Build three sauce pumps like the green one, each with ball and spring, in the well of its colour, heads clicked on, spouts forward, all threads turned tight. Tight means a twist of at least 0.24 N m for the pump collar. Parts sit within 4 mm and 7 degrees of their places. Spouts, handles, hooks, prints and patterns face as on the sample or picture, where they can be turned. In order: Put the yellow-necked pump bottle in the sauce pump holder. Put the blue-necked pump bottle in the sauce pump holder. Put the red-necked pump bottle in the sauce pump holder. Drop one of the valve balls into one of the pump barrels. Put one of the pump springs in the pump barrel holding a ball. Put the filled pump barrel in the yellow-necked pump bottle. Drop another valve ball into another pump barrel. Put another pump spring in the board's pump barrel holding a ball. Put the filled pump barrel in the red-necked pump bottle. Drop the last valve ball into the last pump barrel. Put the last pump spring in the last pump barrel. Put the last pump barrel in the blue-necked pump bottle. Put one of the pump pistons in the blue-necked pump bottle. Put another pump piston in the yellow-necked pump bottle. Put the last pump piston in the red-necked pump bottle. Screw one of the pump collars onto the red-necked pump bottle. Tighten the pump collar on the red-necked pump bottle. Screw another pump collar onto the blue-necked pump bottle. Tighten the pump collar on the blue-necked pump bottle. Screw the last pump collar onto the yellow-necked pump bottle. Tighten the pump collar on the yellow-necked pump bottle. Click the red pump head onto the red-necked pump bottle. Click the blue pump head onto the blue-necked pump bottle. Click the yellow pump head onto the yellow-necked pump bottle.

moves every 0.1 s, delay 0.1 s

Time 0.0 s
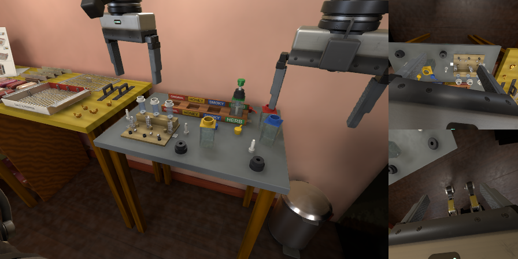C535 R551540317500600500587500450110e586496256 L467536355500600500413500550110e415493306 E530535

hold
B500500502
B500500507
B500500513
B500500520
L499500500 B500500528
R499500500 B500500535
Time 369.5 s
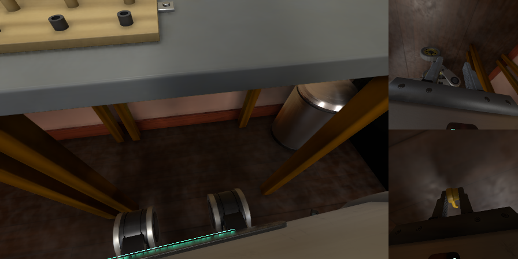C556 R613718257511599501599489504023e582595251 L370570218517598503480500598045e407520161 E489556

R500471500e519470466 L500472500e500476500
R500472499e517471469 L500474500e500477500
R497476498e507476486 L500478500e500478500
R499479500e499479499 L500480500e500479500
R499480501e499480501 L500480500e500479500
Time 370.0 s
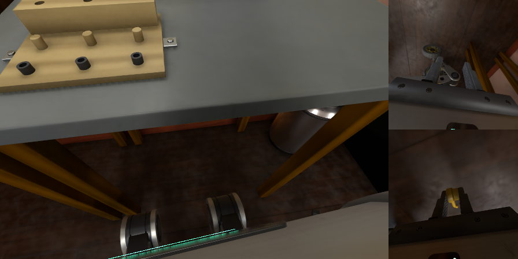C556 R613716257511599500599489505023e587593242 L370569218517598503480500598045e407519161 E489556

R500480501e498480502 L500480500e500480500
R500479500e499480501 L500480500e500480500
R500478499e501478499 L500479500e500479500
R500479499e500479501 L501479500e500478500
R500479500e501478500 L500478500e500478500
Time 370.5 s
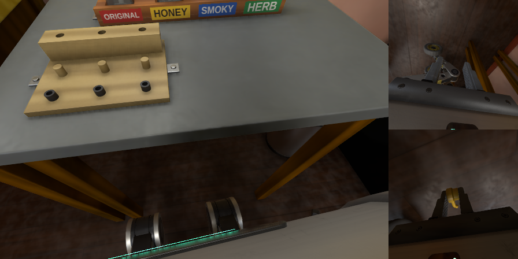C556 R613716257511599501599489504023e586593242 L370569218517598503480500598045e407519161 E489556

R500479501e500479500 L500479500e500479500
R501480500e499480501 L500480500e500480500
R499481500e499481501 L500481500e500480500
R499481500e499480501 L500481500e500480500
R500478500e502478497 L500479500e500480500
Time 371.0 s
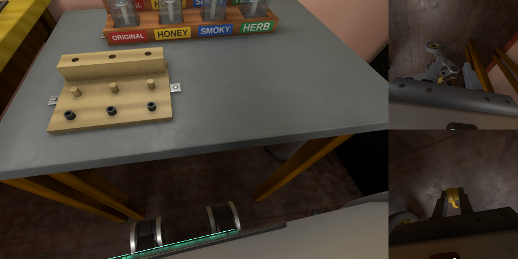C556 R613717257511599501599489504023e586593242 L370569218517598503480500598045e407519161 E489556

R500478500e500479499 L500479500e500479500
R501478499e500478500 L500478500e500478500
R499478501e501478499 L500478500e500478500
R500479500e499479502 L500479500e500479500
R500478500e500478500 L500478500e500479500
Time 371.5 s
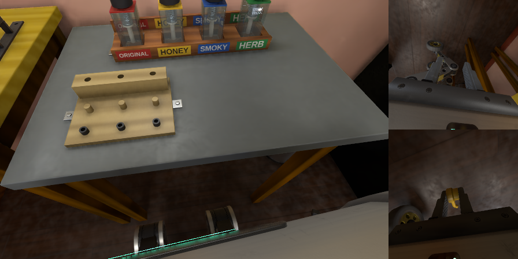C556 R613716257511599501599489504023e587594242 L370569218517598503480500598045e407521161 E489556

R500478501e500478500 L500478500e500478500
R501479499e499479501 L500479500e500478500
R499479500e500479500 L500479500e500479500
R500479500e501478499 L500479500e500479500
R501479500e501479499 L500479500e500479500
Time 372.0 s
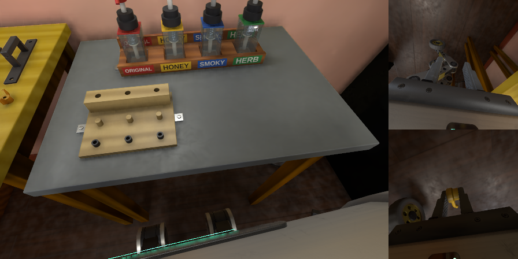C556 R613716257511599501599489504023e587593242 L370569218517598503480500598045e407520161 E489556

R500480500e498480502 L500481500e500480500
R499480500e498480502 L500480500e500479500
R499479500e500479501 L500479500e500479500
R500481500e497480506 L500480500e500479500
R501484500e489484519 L500484500e500480500
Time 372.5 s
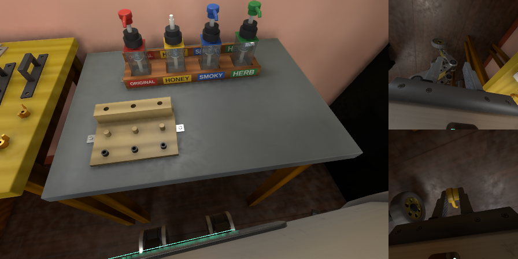C556 R613717257511599501599489504023e586595242 L370569218517598503480500598045e407521161 E489556

R500488500e484489530 L500488500e500484500
R499491500e490492521 L500491500e500490500
R499495500e497496507 L500495500e500495500
hold
hold
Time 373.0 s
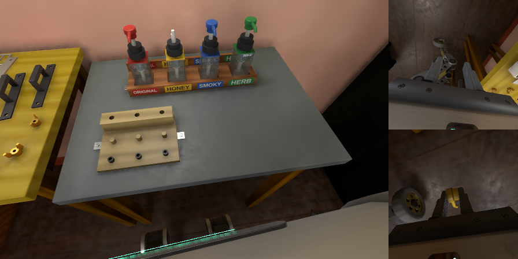C556 R613718257511599501599489504023e582596251 L370571218517598503480500598045e407521161 E489556

hold
R507496505500499500500e512496483
R506491506e522491468
R502489504500499500500
R501487506500499501500
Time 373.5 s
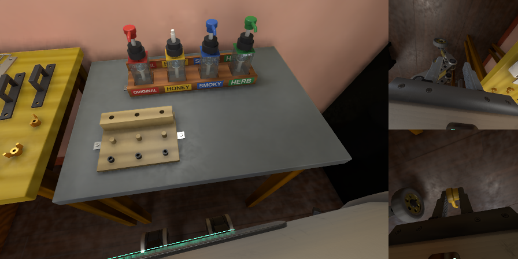C556 R615715259511599501599489506023e588594242 L370570218517598503480500598045e407521161 E489556

R508476514500498501500
R512464521500496501500
R514457526500495501500
R513456530500496501500
R512456532500496501500
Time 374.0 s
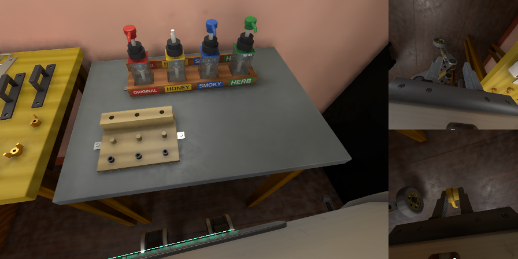C556 R621697270510600501599490513023e605581233 L370570218517598503480500598045e407521161 E489556

R511456532500496501500
R510456533500496501500
R508457533500496501500
R505458535500496500500
R503458536500497500500
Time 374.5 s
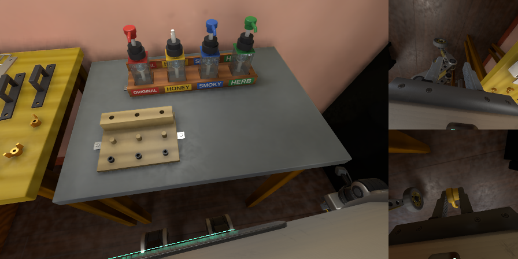C556 R625674288509600501598491520023e618567237 L370570218517598503480500598045e407521161 E489556

R502460537500497500500
R502462539500497501500
R502463541500497500500
R502463541500497500500
R502463541
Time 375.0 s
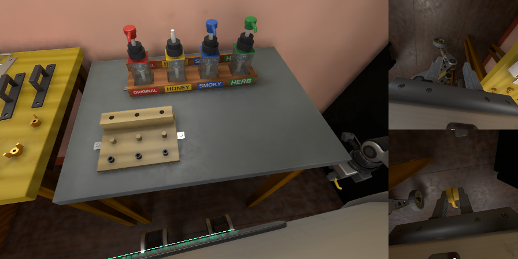C556 R626655307509600502596491525023e622559246 L370570218517598503480500598045e407521161 E489556

R502463540500498500500
R502462538500497500500
R501459536501497500500
R500456534501497500500
R498455530500497500500
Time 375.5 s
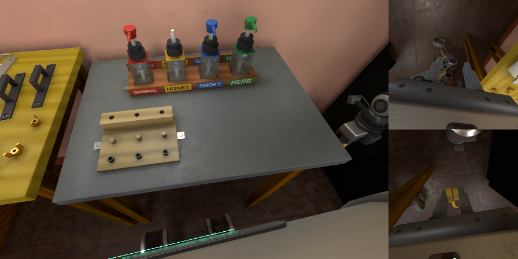C556 R627631329509600503595491530023e624553259 L370570218517598503480500598045e407521161 E489556

R495454527500497500500
R491453525500497500500
R487453523500497500500
R483453522500496500500
R479454520500496500500
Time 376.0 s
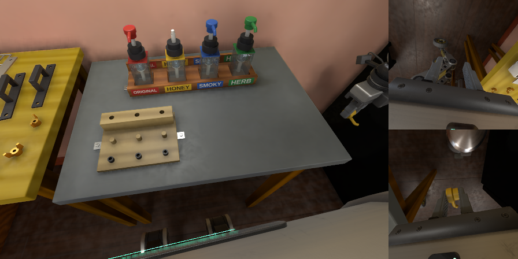C556 R621606342508600503593491536023e623549268 L370570218517598503480500598045e407521161 E489556

R474456517500496500500
R466462512500496500500
R458469506500496500500
R452476501500496500500e492500517
R449482499500496500500e494493516
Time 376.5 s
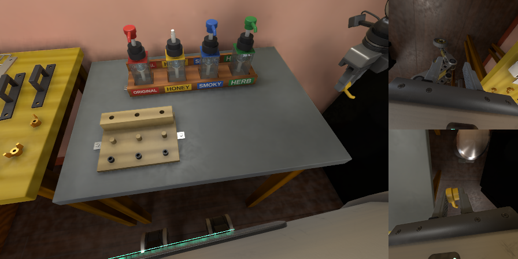C556 R602587347509600504590490543023e618550278 L370570218517598503480500598045e407521161 E489556

R447488497500496500500e494492516
R446492496500496500500e491494519
R446497495500496500500e489496520
R446501494500496500500e487496521
R447508492500497500500e485501520
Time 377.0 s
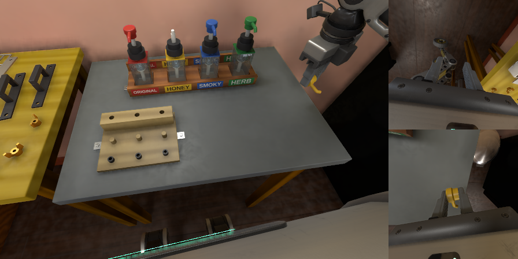C556 R576583345510599505587489549023e614547286 L370570218517598503480500598045e407521161 E489556

R448515491500497501500e483506519
R451520491500497501500e481508518
R454522492e478513517
R462522494e479514514
R471522495
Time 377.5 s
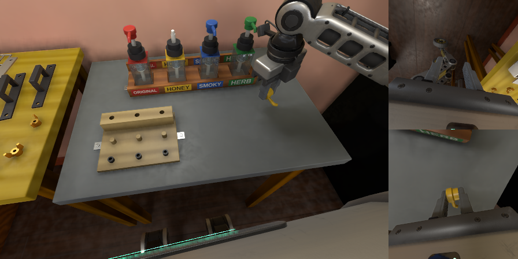C556 R550592340509599505585489552023e604550297 L370570218517598503480500598045e407521161 E489556

R483518498
R493515499
R498512500
R500509499
R500505500
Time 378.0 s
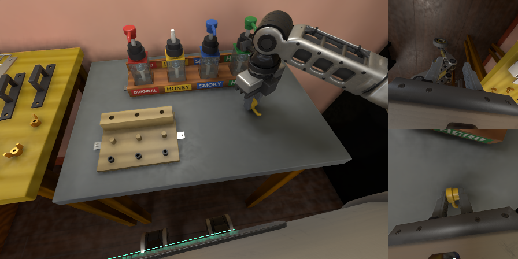C556 R543601339509599505585490552023e599555299 L370570218517598503480500598045e407521161 E489556

hold
hold
R500500500
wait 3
R500500500500500500511
hold
hold
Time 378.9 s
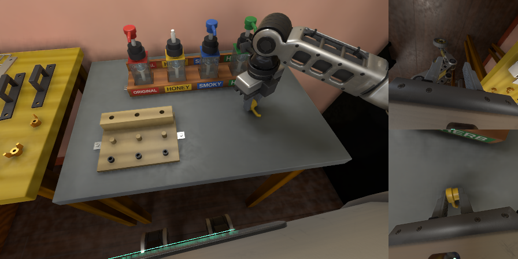C556 R543601339509599505585490552025e599556299 L370570218517598503480500598045e407521161 E489556

hold
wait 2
R500491500500500500538
R499482500501501500500
R498481499503507502500
R499485498505514504500
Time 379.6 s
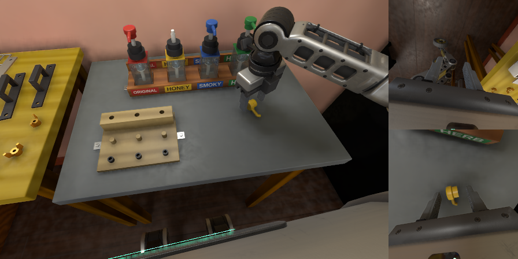C556 R543597339509599506585489552070e599555299 L370570218517598503480500598045e407521161 E489556

R500490499508521505500
R500494500511526506500
R501496500513528505500
R501496501513528504500
R501497501513528502500
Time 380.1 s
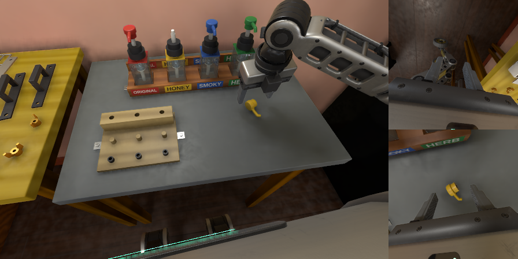C556 R543592339506597522599492508072e603555296 L370570218517598503480500598045e407521161 E489556

R502498500514528501500
R503499500514528499500e493506503
R503500499513528498500e490499509
R503500499513528496500e488493514
R504500498513528495500e485489518
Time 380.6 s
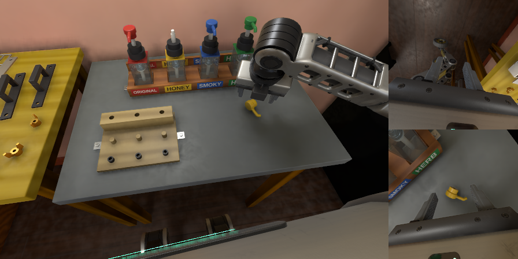C556 R544591339523589539590496456072e599556299 L370570218517598503480500598045e407521161 E489556

R504501497511527494500e484478523
R503502497510525494500e481463528
R503502497508521494500e480459526
R504502497506518494500e480468520
R503502497504513495500e484480513
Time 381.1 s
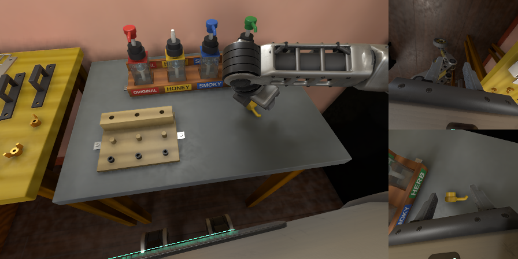C556 R546592338548578540565499424072e591543309 L370570218517598503480500598045e407521161 E489556

R502501498502508497500e490489507
R501501499501504499500
hold
hold
hold
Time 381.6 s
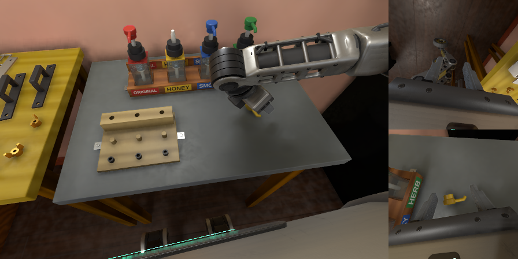C556 R547593337557574536553500415072e586538313 L370571218517598503480500598045e407521161 E489556

R500506500e497495502
R500513500e496493503
R499516501e494493504
R500517500e495496503
R500514500e496499502
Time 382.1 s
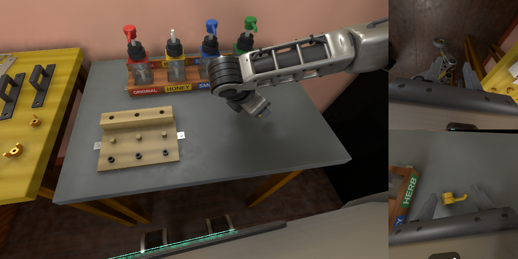C556 R547599337557574535553500415072e584535314 L370570218517598503480500598045e407521161 E489556

R500510500
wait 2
R500501500
hold
R500501500500500500497
R500501500500500500496
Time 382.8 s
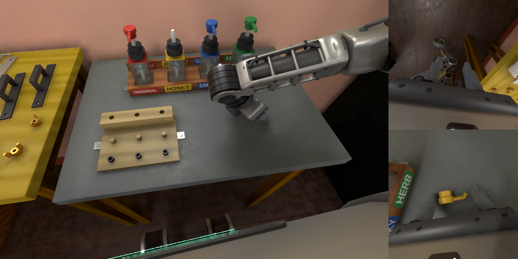C556 R547601337557574536553500415072e583536314 L370570218517598503480500598045e407521161 E489556

hold
R500501500500500500497
hold
R500501500500500501497
hold
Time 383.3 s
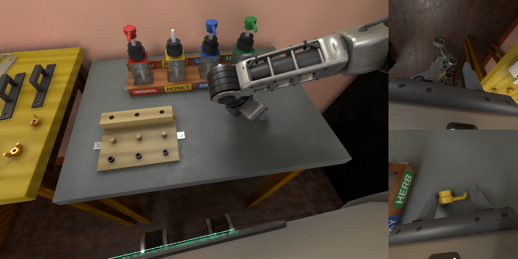C556 R547601337557574536553500415065e583536314 L370570218517598503480500598045e407521161 E489556

R500501500500500500497
hold
R500501500500500500497
hold
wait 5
R499498500498500503500
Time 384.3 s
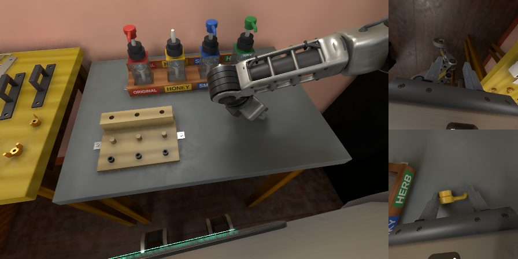C556 R547601337557574536553500415058e583536314 L370570218517598503480500598045e407521161 E489556

R499495499496500507500
R499495498494501511500
R498497497492502513500
R497498497490501515500
R497499497490501516500
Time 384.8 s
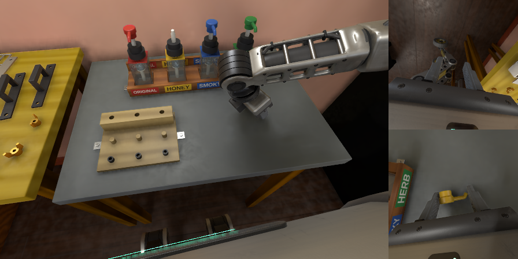C556 R546600336546584528552500414058e590534312 L370570218517598503480500598045e407521161 E489556

R498499497491501516500
R497499497491502516500
R497499496491502516500
R497499496491501516500
R497500496491501516500
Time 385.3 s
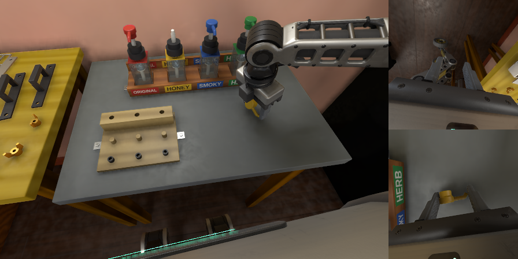C556 R544599334519597511550500413058e601533304 L370570218517598503480500598045e407521161 E489556

R497500497491501516500e516498486
R497500497491502516500
R497499497491502517500
R497500496491501517500
R497501496491501516500
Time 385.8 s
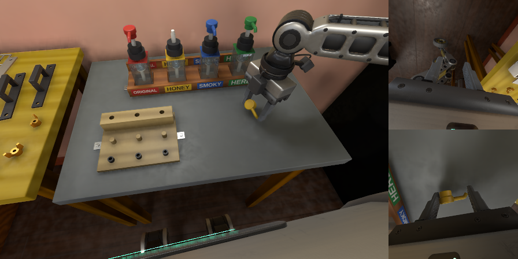C556 R543599332489599494547500412058e609534297 L370570218517598503480500598045e407521161 E489556

R497501497491501516500
R497501497491501516500
R497501497492501516500
R498502497492502516500
R498502497493502515500
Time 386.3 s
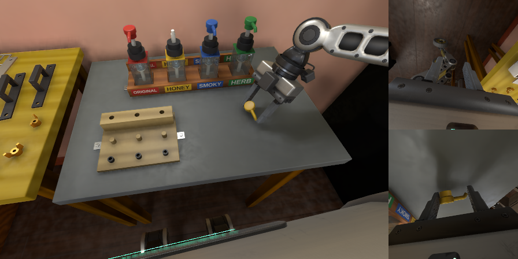C556 R541599331460589479546500411058e613536292 L370570218517598503480500598045e407521161 E489556

R498502498494501512500
R498502498496501509500
R499502499497500506500
R500504499498500504500
R499504499
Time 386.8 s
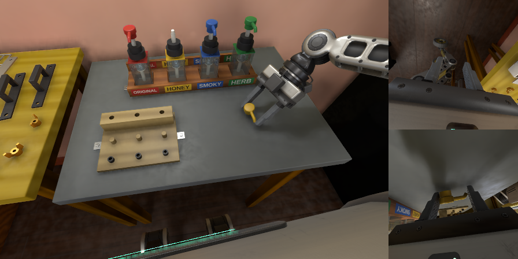C556 R540600330443577472544500410058e614539290 L370570218517598503480500598045e407521161 E489556

R499503499
R500501500500500500500
hold
hold
R500501500500500500510
hold
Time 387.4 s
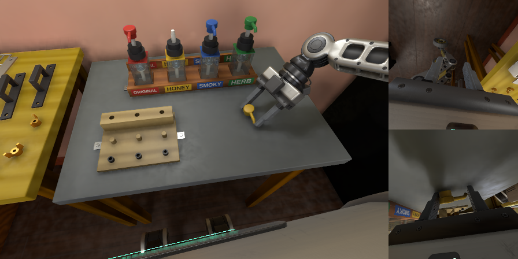C556 R540601329441576471544500410061e614540290 L370570218517598503480500598045e407521161 E489556

hold
hold
hold
hold
R505491501
R509481503500499499500
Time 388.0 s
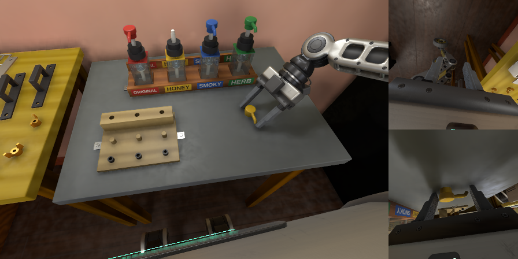C556 R541600329441576471544500410068e614539289 L370570218517598503480500598045e407521160 E489556

R506478503502494496500
R500482501505488492500
R497489500509481487500e488491517
R497495500512476484500e484491521
R497499501515474483500e484491520
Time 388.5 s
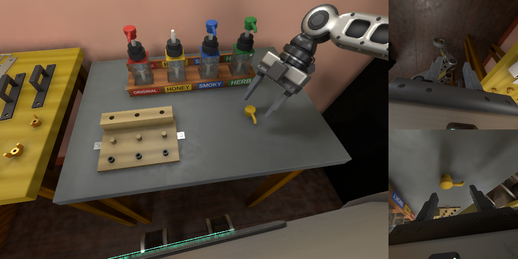C556 R542593330459586469562501422068e612537293 L370571218517598503480500598045e407521161 E489556

R498501502516474485500
R500501504517474487500
R500502505518475489500
R500503505517478491500
R500502505514482494500
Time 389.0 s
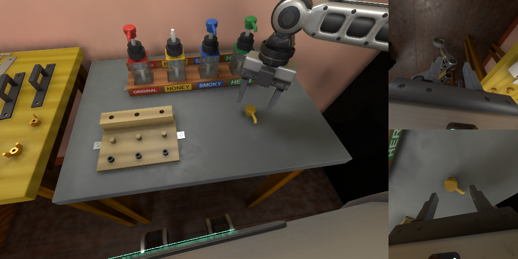C556 R541593332496599490593500462068e605532301 L370570218517598503480500598045e407521161 E489556

R500502504509488497500
R499501502505493498500
R500501500503497499500
R500500500501499500500
hold
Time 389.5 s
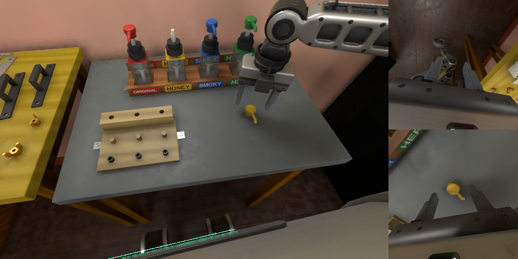C556 R541593333500600500597500475068e605532301 L370570218517598503480500598045e407521161 E489556

hold
R500507500500500500469
R500513500
R500516500500499500500
R500515500
